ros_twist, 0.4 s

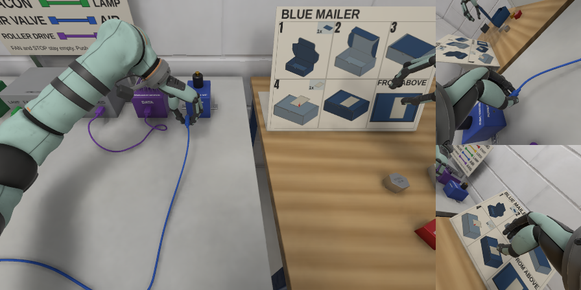R 539 -351 187, 43 21 -88, 79 38 48, 21, tips 13 23 104, 18 57 106, 4 56 105. L 589 74 71, -1 0 -100, -4 100 1, 8, tips 13 -28 104, 18 -49 105, 3 -49 105. Base. Head 0 34. Camera 211 -1 410, 66 0 -75, 0 -100 0

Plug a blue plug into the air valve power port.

right_twist: {linear: {x: 0.000, y: 0.000, z: 0.000}, angular: {x: 0.00, y: 0.00, z: 0.00}}
right_gripper: {position: 0.022}
right_thumb: {thumb_x: 0.000, thumb_y: 0.000, thumb_z: 0.000}
right_index: {index_x: 0.000, index_y: 0.000, index_z: 0.000}
right_middle: {middle_x: 0.000, middle_y: 0.000, middle_z: 0.000}
left_twist: {linear: {x: 0.089, y: -0.037, z: -0.053}, angular: {x: 0.00, y: -0.01, z: -0.09}}
left_gripper: {position: 0.000}
left_thumb: {thumb_x: 0.000, thumb_y: 0.000, thumb_z: 0.000}
left_index: {index_x: 0.000, index_y: 0.000, index_z: 0.000}
left_middle: {middle_x: 0.000, middle_y: 0.000, middle_z: 0.000}
cmd_vel: {linear: {x: 0.000, y: 0.000}, angular: {z: 0.000}}
head: {pan: 0.00, tilt: 0.00}
